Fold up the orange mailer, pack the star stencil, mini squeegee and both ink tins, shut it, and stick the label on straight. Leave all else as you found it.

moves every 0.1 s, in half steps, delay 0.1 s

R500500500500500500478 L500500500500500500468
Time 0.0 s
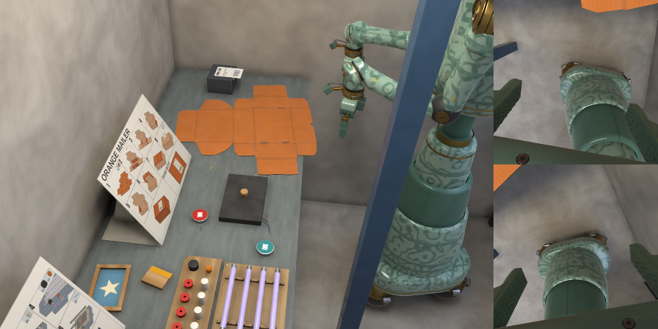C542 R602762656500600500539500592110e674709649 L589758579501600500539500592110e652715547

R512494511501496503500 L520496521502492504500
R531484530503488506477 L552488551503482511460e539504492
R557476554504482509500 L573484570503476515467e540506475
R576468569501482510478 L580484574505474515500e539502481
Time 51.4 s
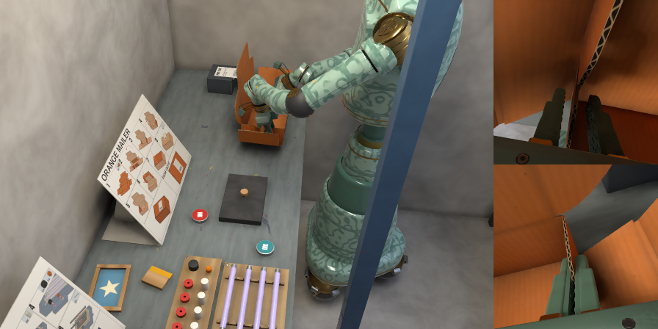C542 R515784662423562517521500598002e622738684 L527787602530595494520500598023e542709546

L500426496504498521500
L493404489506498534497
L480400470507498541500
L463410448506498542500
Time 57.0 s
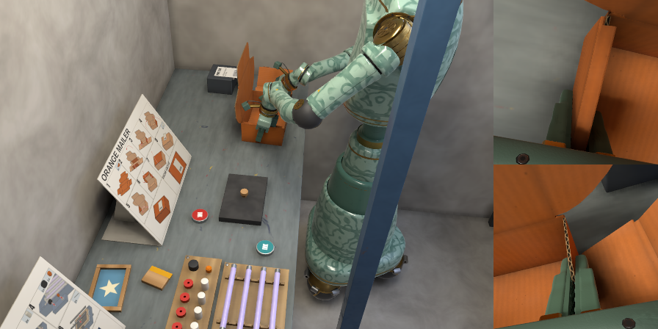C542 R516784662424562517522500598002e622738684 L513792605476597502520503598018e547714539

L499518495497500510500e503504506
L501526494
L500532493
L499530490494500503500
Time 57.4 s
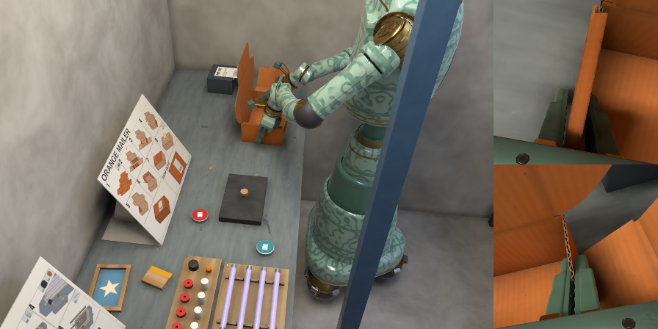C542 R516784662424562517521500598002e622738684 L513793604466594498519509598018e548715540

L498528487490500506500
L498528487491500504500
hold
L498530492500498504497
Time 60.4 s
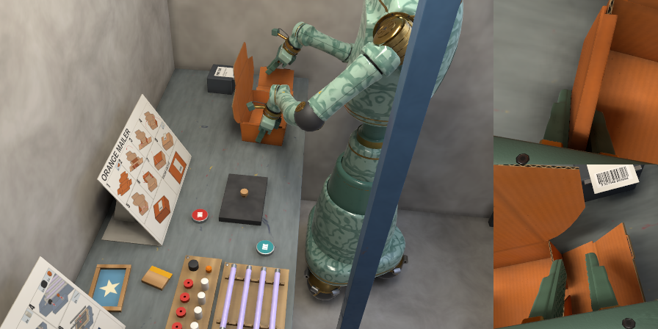C542 R523757675444582510519500598022e621739672 L513793605468595506518500598012e548715537

R513496561498498483500e472496512
Re489498503
R499500502
hold
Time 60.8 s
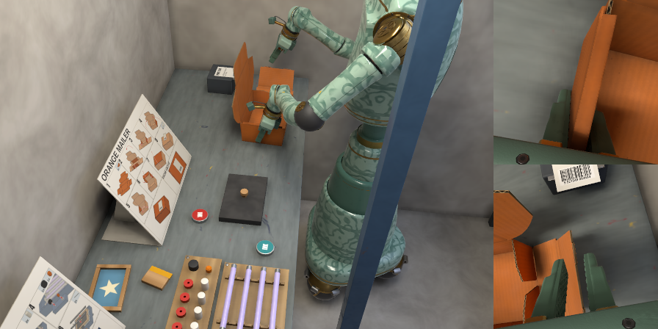C542 R527755688454589508517500599019e616739675 L513793605468595506519500598012e548715536

hold
L500500500500500500500
hold
hold
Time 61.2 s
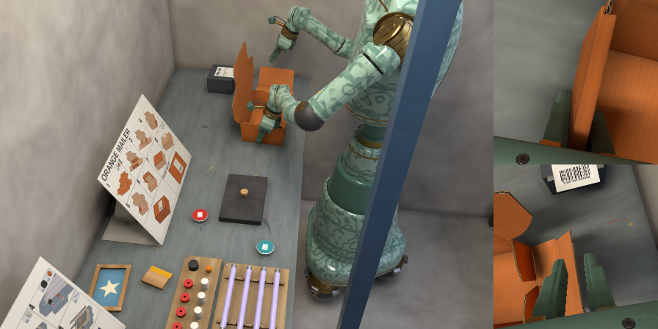C542 R527755688455589508517500599019e615739675 L513792605469595506519500598013e548714536

hold
hold
R503500518499500495500 L499508497501500503500
R509502537498500487500 L498512496501500505500
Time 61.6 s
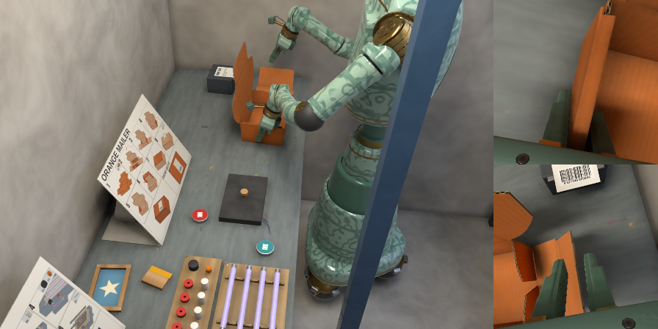C542 R527755689455589508517500599019e615739675 L513792605468595506519500598013e548714536

R509512552498500487500 L500512496
R508522558498500487500
R505540544499500486500 L500512496
R500556523497500485500 L500512496
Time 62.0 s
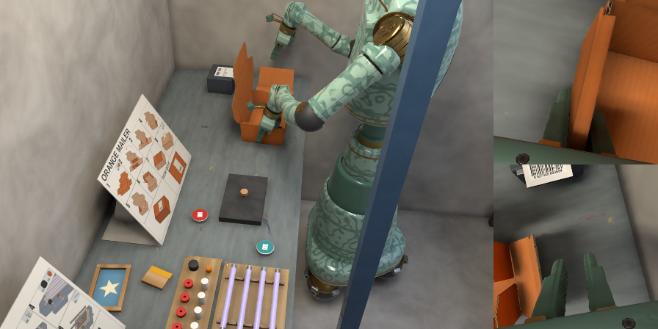C542 R529758700464593506517500599019e612738679 L513793605467594507519500598013e548715536

R498554511499500486500
R499542502498500487500
R498522499
hold
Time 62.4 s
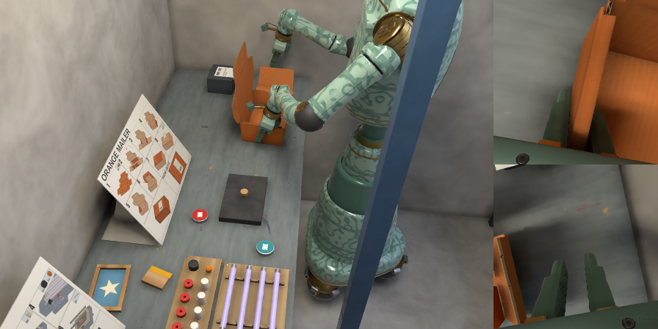C542 R529769702474597504517500599019e610737682 L513793605467594507519500598013e548715536

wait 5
R498500499
hold
hold
hold
R499514469
R498522439
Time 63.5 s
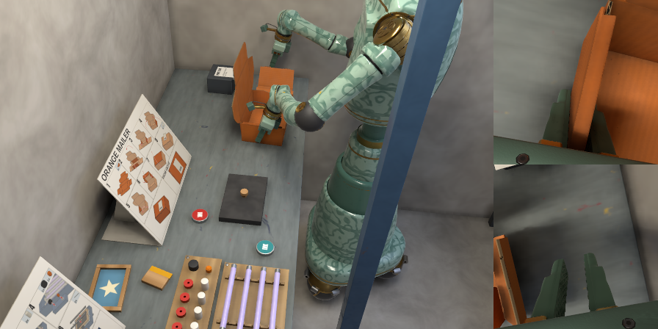C542 R529770701474596504517500599019e610737681 L513793605467594507519500598013e548715536

R494496427499502497500
R491466428500502496516
R489458431500500496500
R489464436499500495540
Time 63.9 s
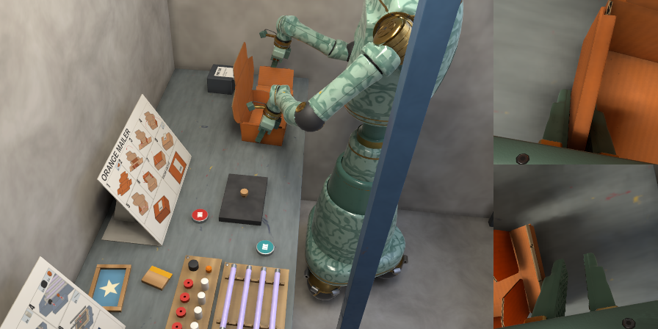C542 R527768687476597504517500598019e608738673 L513793605467594507519500598013e548715536

R489472438499500495540e472492456
R488484440498498496540e480494479
R490512450485496498540e495498501
R491540460470494499540e504502516
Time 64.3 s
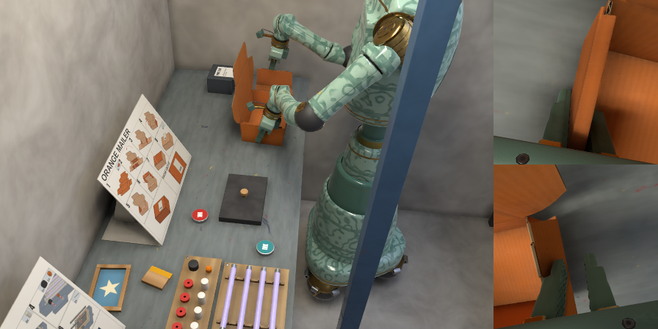C542 R525762674479598503517501599034e603737663 L513793605467594507519499598013e548715536

R490558464462492501540
R491564463462494501508
R491546448472496500500
R491528435490498501479
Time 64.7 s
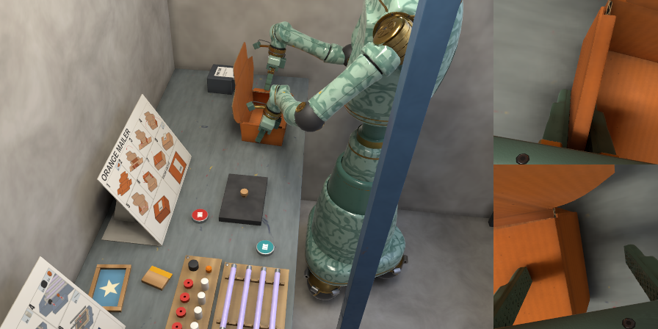C542 R522774663479594475512528595078e604737667 L513793605467594507519500598013e548715536

R496538451523504497500
R501554482549508491500
R505560515544506495500
R506560534527504502487
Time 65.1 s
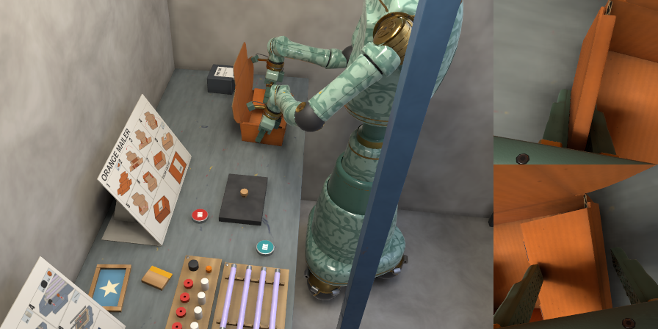C542 R522783656482598494516509598073e604737664 L513793605467594507519500598013e548715536

R505546531512502503500
R503528518505500503460
R503516511503500502460
R500506512503500502466
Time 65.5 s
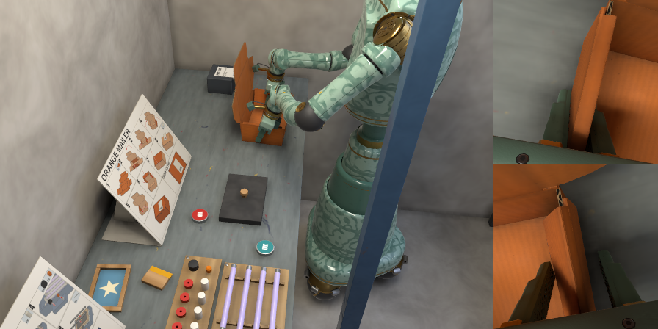C542 R523791659480598502517501599034e606737667 L513793605467594507519500598013e548715536

R499502509502500501500
hold
hold
hold
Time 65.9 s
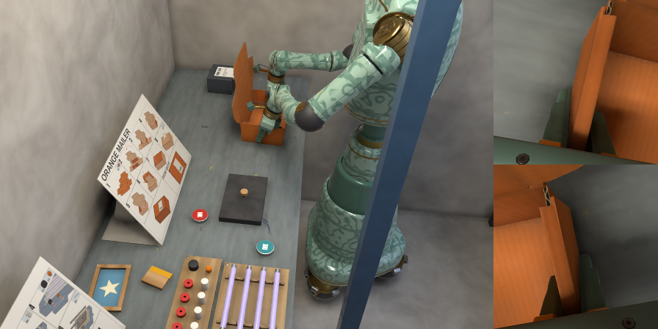C542 R523792661480598504518499598009e606737667 L513793605467594507519500598013e548715536

R500498500
hold
hold
hold
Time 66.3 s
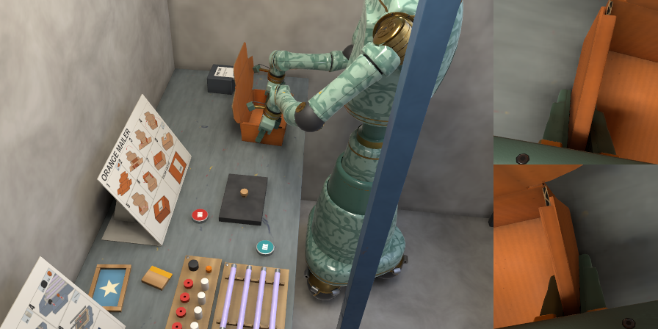C542 R523792661479598505518499598009e606737667 L513793605467594507519500598013e548715536

R500500504511496513510
R500500507523496525508
R503510506517498519500
R501518505
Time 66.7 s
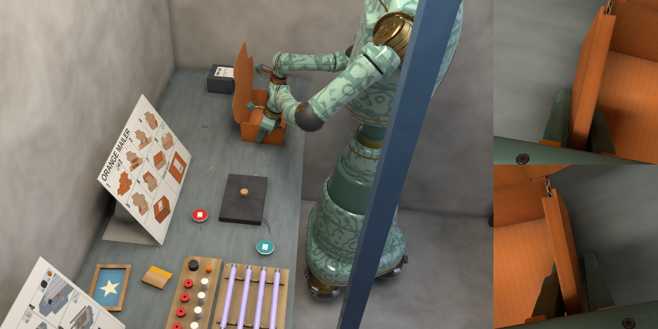C542 R523792662471595513517492598019e610738668 L513793605467594507519500598013e548715536

R502528504
R501530505
R502528508504498500500
R503528511511498502500
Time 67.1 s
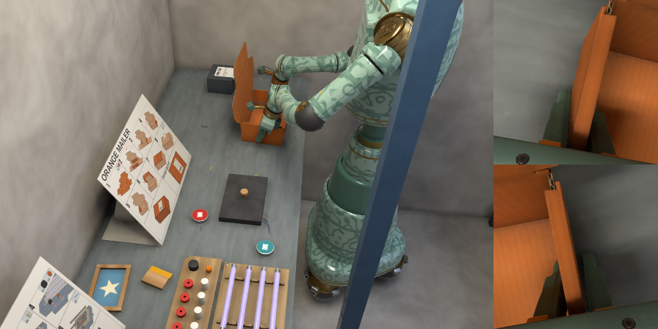C542 R523793662469594515517491598017e610738669 L513793605467594506519500598013e548715537

R503528511511500502500
hold
R501528505498502503500
R501528503493502505500
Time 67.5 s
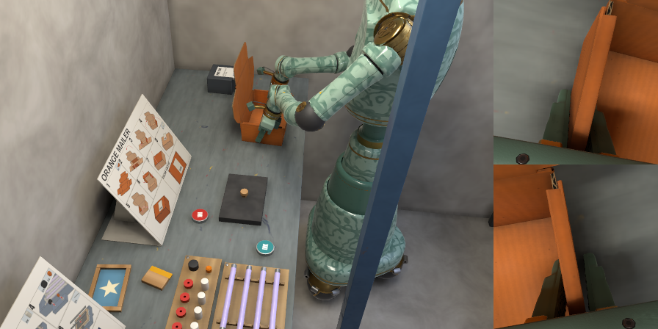C542 R523793662469594517516488598018e610738669 L513793605467594506519500598013e548715537

R501528503495500504500
R501528505500500504500
hold
hold
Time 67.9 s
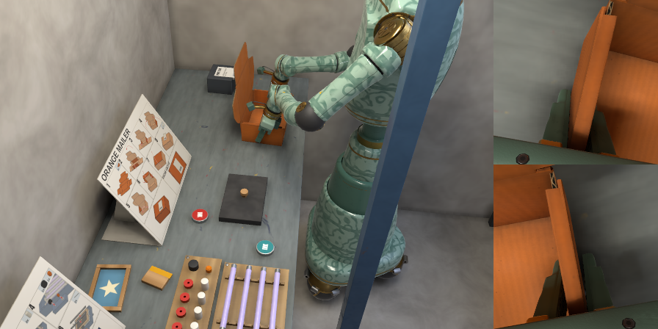C542 R523793661469594512517493598017e610738669 L513793605467594506519500598013e548715537

R500526507501500503509 L500510496499502502511
R500514504497500498500 L499506497498502496500
R499502502491500492508e490498506 L498500499497500489511
R497488501488500489500 L496492502499500486500
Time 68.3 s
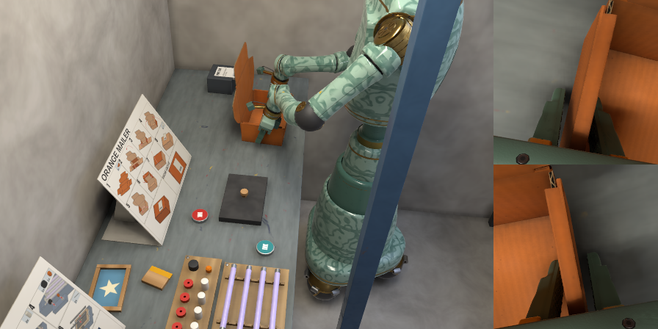C542 R523793661473596510517494598033e609738669 L514793605471595505519501598033e547714537

R496480500488500489500 L498488503499500486500
R498484496492500493500 L501490503499500490500
hold
L500498500
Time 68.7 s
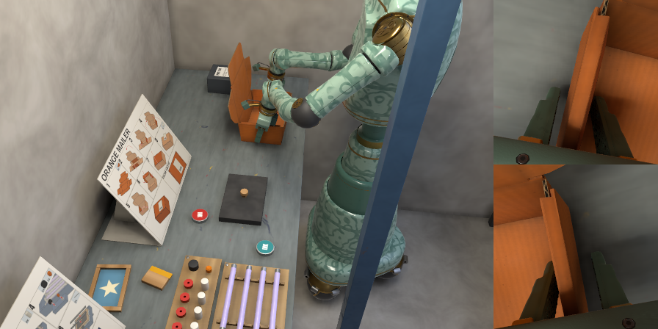C542 R523790661480598503517500599034e606738667 L513791606479598504519500598034e546713539

hold
L500500500
hold
R502500501
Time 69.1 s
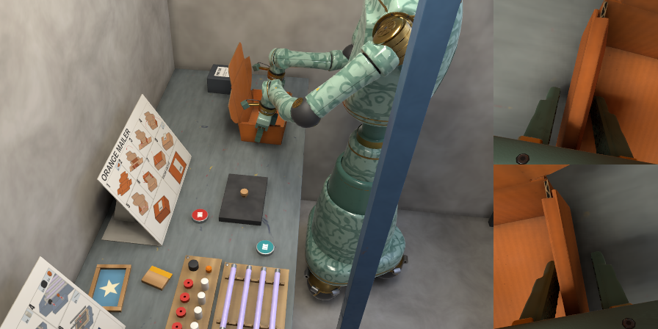C542 R523790661480598503517500599034e606737667 L513791606479598504519500598034e546713539

hold
R501500503
hold
hold
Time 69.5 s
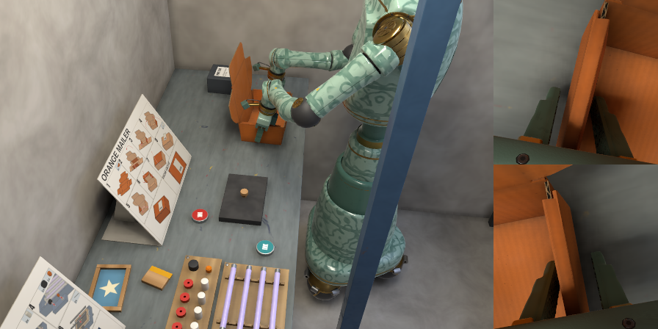C542 R523790661480598503517500599034e606737668 L513791606479598504519500598034e546713539

hold
L499502497503500515466
L499504497505500528500
L503502499504500521500
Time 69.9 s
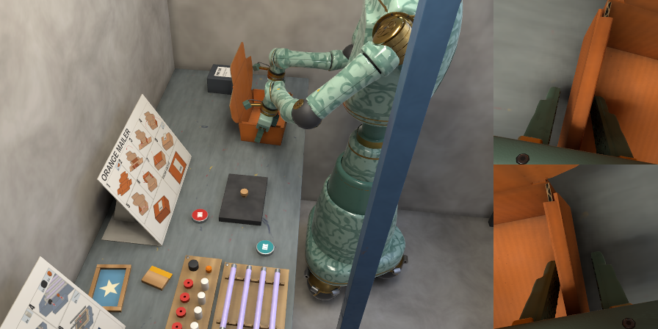C542 R523790661480598503517500599034e606737668 L513791605472596505519500598034e546713538

hold
hold
hold
hold
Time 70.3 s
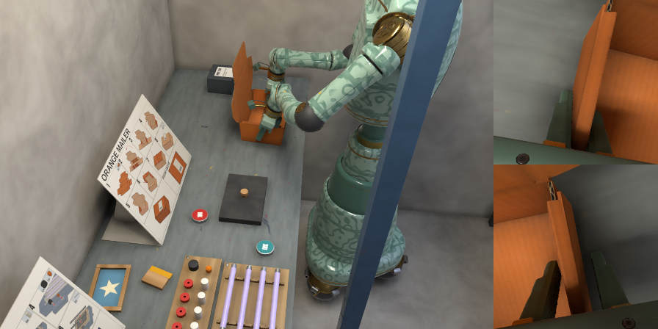C542 R523790661480598503517500599034e606737668 L513791606466594507519500598008e548715536

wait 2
L499504495489500503510
L498510492479500504508
L499516495485500503500
L499524497
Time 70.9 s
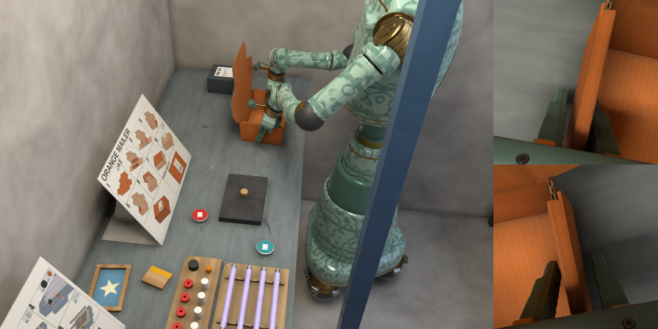C542 R523790661479598503517500599034e606737668 L513792605465594500519507598017e548715539

L499532495
L499536495497498501500
L498536492494498503500
L497534489490498506500e502508520
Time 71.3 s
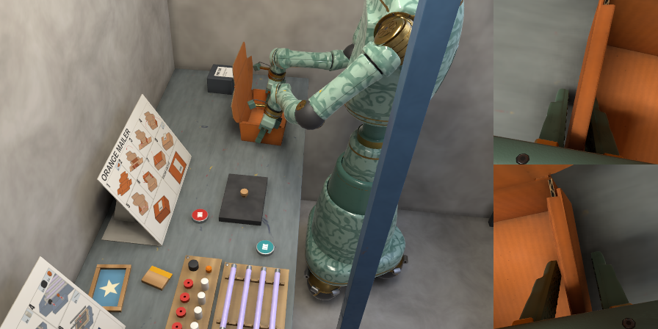C542 R523790661479598503517500599034e606737668 L513793605466594499520508598017e548715540

L497502501500500500500
hold
hold
hold
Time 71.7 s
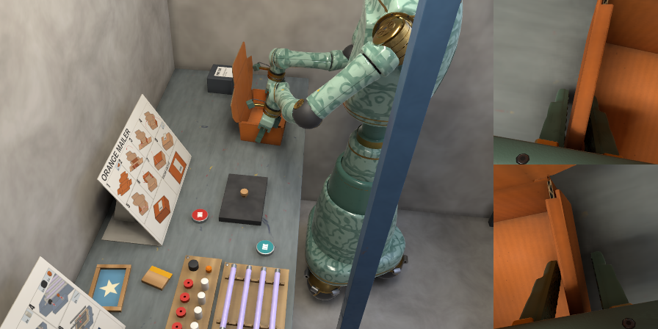C542 R523790661480598503517500599034e606738668 L513793605468595499521508597017e547715540

R500500500
hold
L498504499
L498502499
hold
L501502498
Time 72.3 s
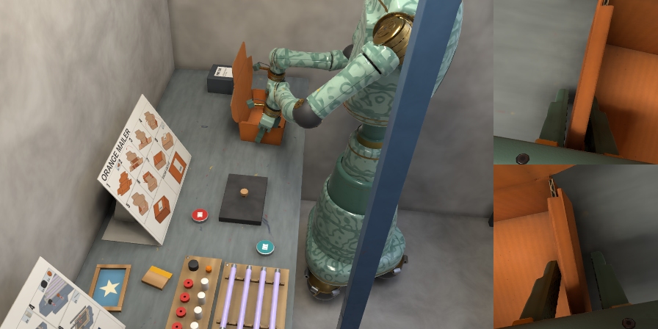C542 R523790661479598503517500599034e606738668 L513792605467594498521509597017e547715540

R500502500500500507466 L501500498501498498509
R500504500504502521500 L500496500505498491500
R502502501505502524500 L499492502508498486510
R501500498503500515500 L501490503509498484500
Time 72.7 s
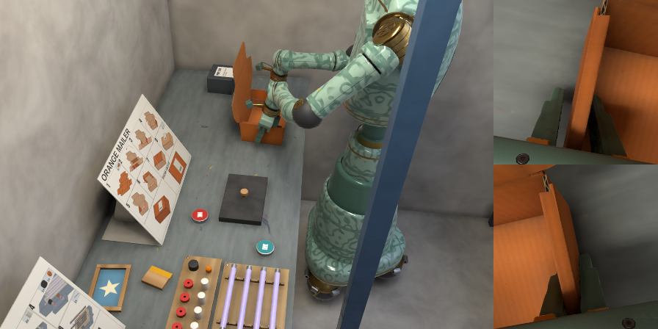C542 R523790661470595505518500598009e610738669 L513792605471596500520505598034e547714539

L502494501507498488500
L500496500504498493500
L500498500
hold
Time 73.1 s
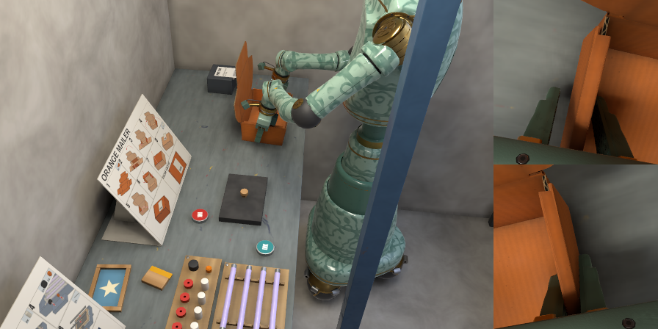C542 R523790661467594506518500598009e612739670 L513790605479598504519500598034e546713538

hold
L500504500503500515466
L502504501505500528500
L502502501502500520500
hold
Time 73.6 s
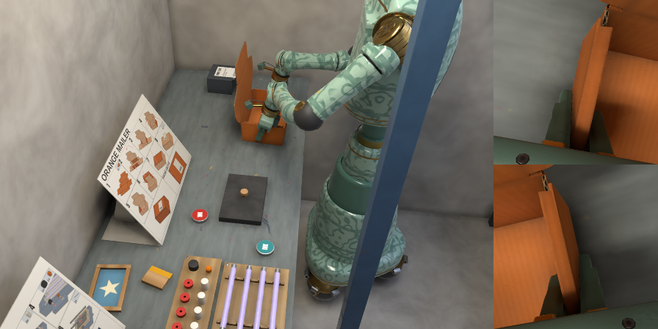C542 R523790661467594506517500598009e612739670 L513791605469595506518500598009e548714536

hold
R500514500500500500507 L500510500501502503497
R502522501 L501518498
R503526499 L501522498
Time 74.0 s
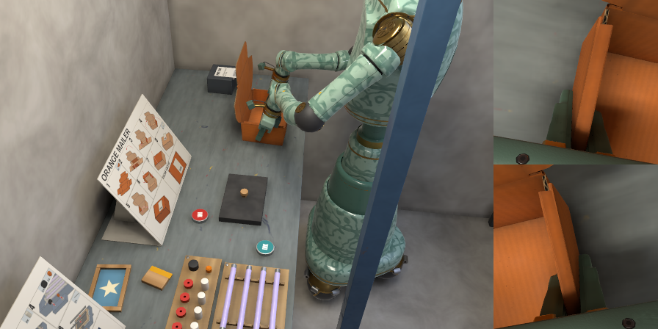C542 R522790661467594506517500598009e612739670 L513791605467594506518500598009e548715536

R502530501 L501528498499502502507
R502532501 L501534498
R502534501 L501534498
R502534501 L501536498
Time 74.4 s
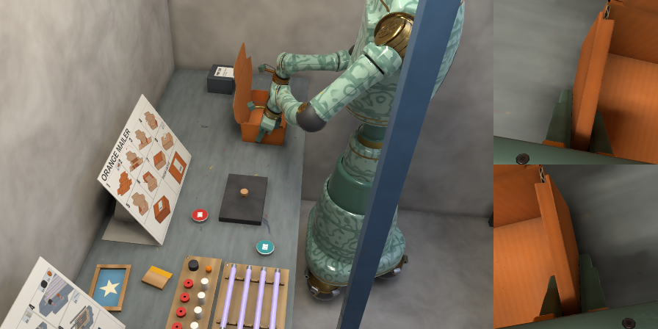C542 R523792661466594506517500599009e612738671 L513793605466594506518500598009e549715537

R500534500
R500534500499500502500 L499534497
L498534499
hold
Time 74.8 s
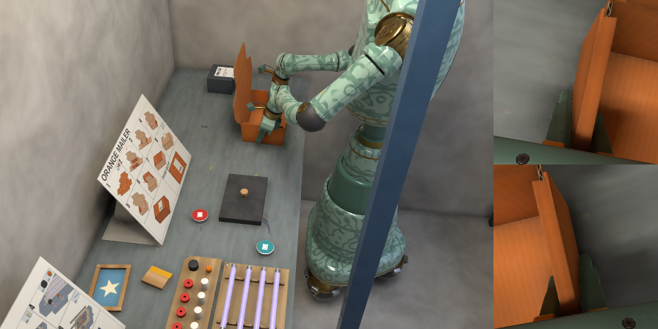C542 R523793661467594506517500599009e611738671 L513793605468594506518500598009e549715537

hold
hold
hold
hold
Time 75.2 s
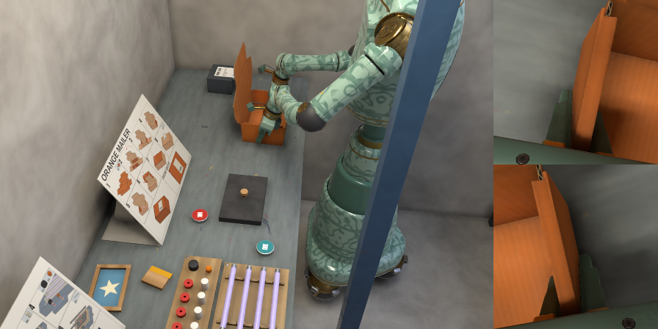C542 R523793661468594506517500598009e611738671 L513793605468595506518500598009e549715537

hold
R500530500500500504525 L498532499501502505525
R498528499 L498528499
R499520502 L498522499
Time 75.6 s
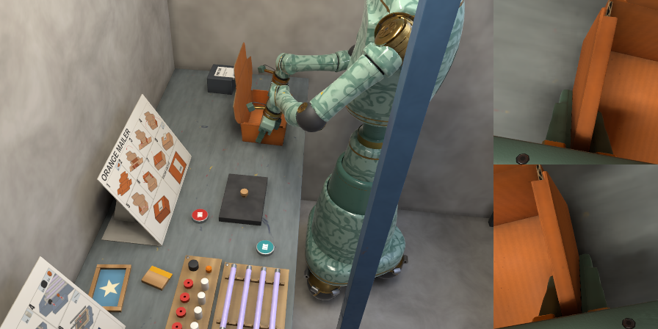C542 R523793661468594506517500598024e611738671 L513793605468595506518500598011e549715537

R499510502 L497512498
R499504502 L498504496
R499498502501500503500 L498500496499500506500
R499492502500500493500 L498492496497500494500
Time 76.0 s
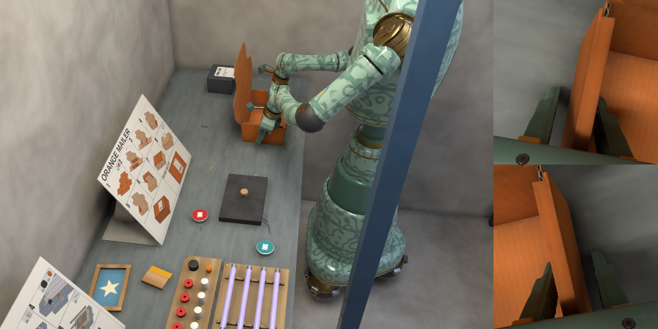C542 R523792661468594505517500598034e612739670 L513793605468595507519499598034e549716536

R498484499497500485500 L498486499497500485500
R497488501498500487500 L497490501499500490500
R500496500 L500496500
hold
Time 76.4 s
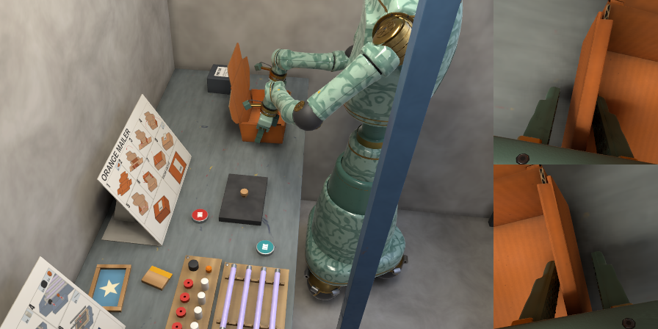C542 R523790661476597504517500598034e608738668 L513791605475597505518500598034e547714537

hold
hold
R500508500501500503500 L500508500
R500512500501500505466 L500512500
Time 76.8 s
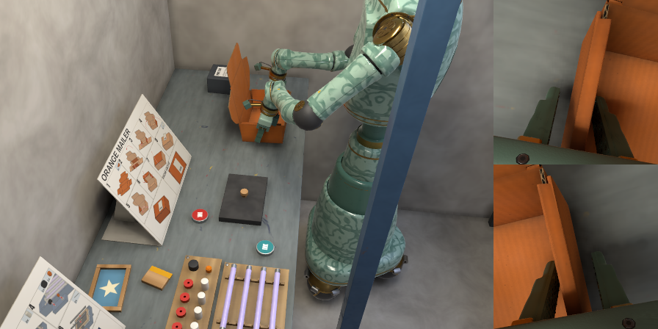C542 R523790661476597504518500598034e608738668 L513791605475597505518500598034e547714537

R502508501501500505500 L501510498
L501504498498500499500
R500502500
hold
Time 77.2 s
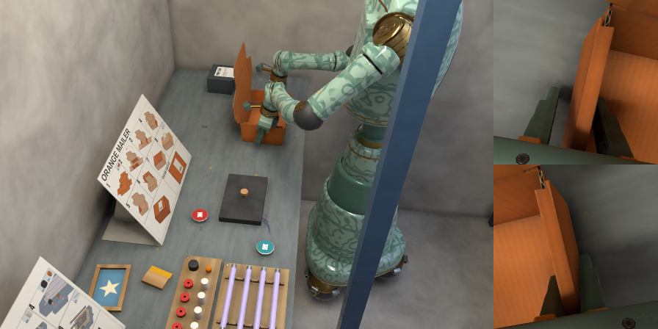C542 R523791661473596505518500598009e609738669 L513792605475597504518500598034e547714537

hold
L500498500500500500540
L502486501500500500540
L503472499500500500540
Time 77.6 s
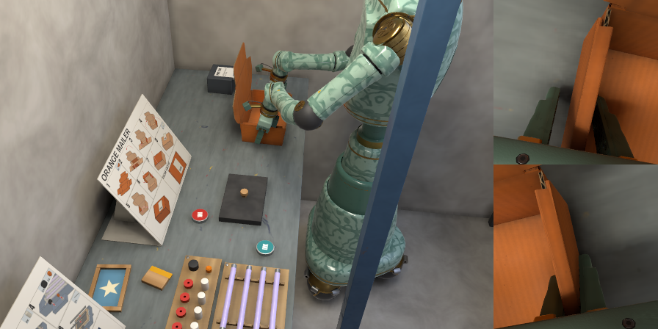C542 R523791661473596505517500598009e609738668 L513791605475597504518500598055e547714537

L503468499500500500512
L501468498500500500506
L503462499
L505452499498506499500
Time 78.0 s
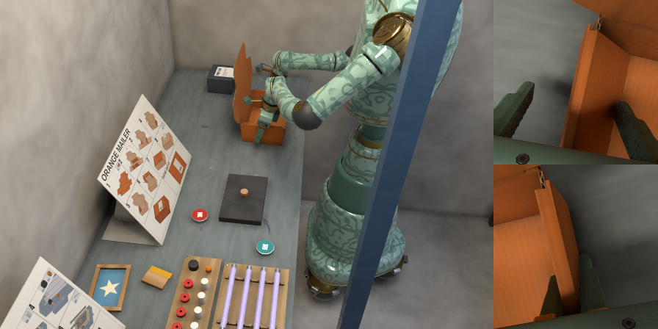C542 R523791661473596505518500598009e609738668 L514784605475597505519500598085e546712534

L507448500495532497500e479468484
L508448502491560495504
L511448502491576492500
L513448501491582492500
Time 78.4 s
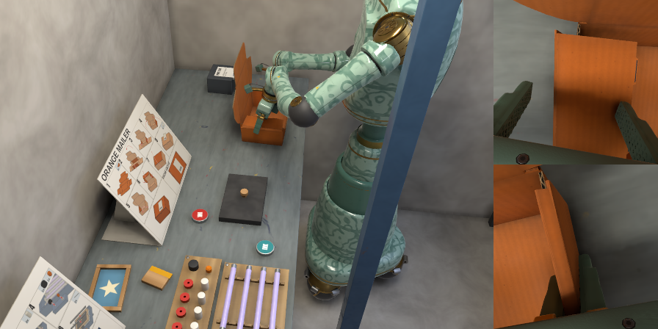C542 R523791661473596505517500598009e609738669 L515774605478597507541503591089e542706531

L515448502488582493500
L518448501488582493505
L518454501489584491500
L519460499489584491500
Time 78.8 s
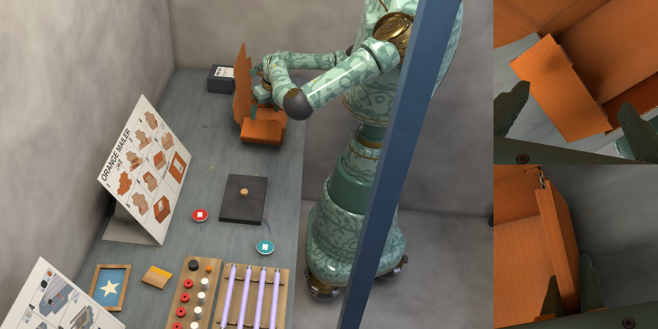C542 R523791661473596505517500598009e609738669 L519761605490599510591505541094e537696529

L516472500489582491500
L513484501490576494500
L507494500493546496500
L501498498498516499503
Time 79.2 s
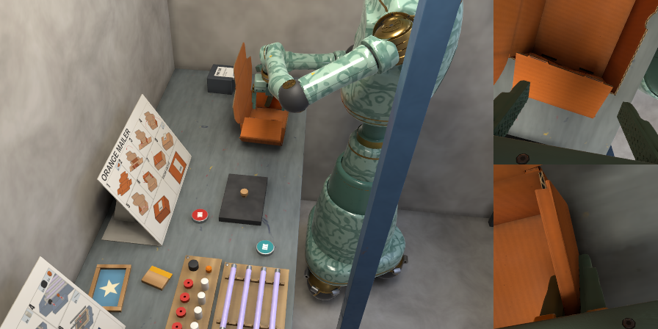C542 R523791661473596505517500598009e609738669 L522755605499600506599502488094e535692530

L500500500500502500500
hold
hold
hold
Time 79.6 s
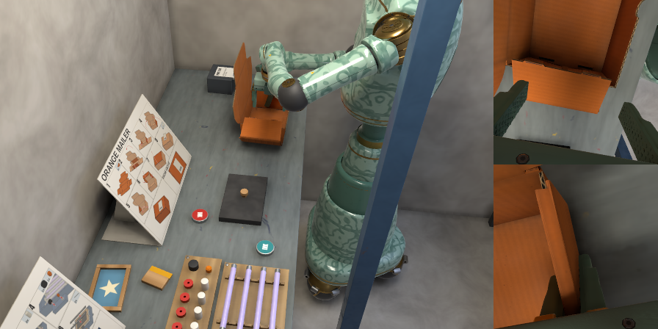C542 R523791661473596505518500598009e609738669 L522755605500600505598501481097e534692531

L496510514
L491522527498500499500
L490532538496500500500
L489540540
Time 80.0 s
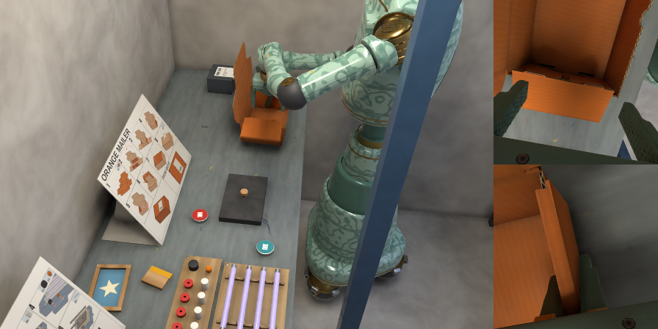C542 R523791661473596505518500598009e610738669 L521760610500600503598500481097e534695538

L491552527499500502500
L495558509499500502500
L494550483496500502500
L494536462
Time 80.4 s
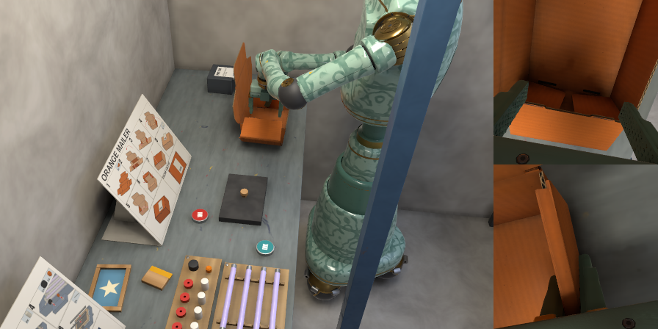C542 R523791661473596505518500598009e610738669 L520770613500600502598500481097e536699543

L493520459
L494508466497500501500
L495508481
L499516495
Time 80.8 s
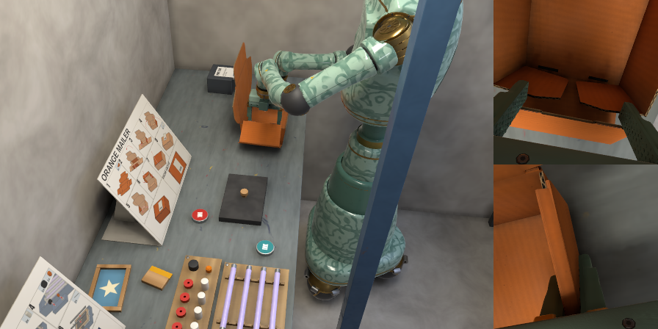C542 R523791661473596505518500598009e610738669 L518774605499600500598501481097e537701538

L501518498
L501516498
L501518498
L501518498501500503495
